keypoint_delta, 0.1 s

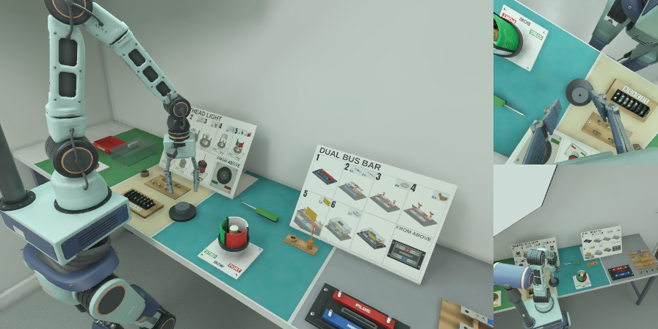R -191 582 871, 1 100 -1, -98 1 -18, 70. Base. Camera 712, 2 49 87, 100 -4 0

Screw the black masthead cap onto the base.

R490536512499500503499499501 B500500500
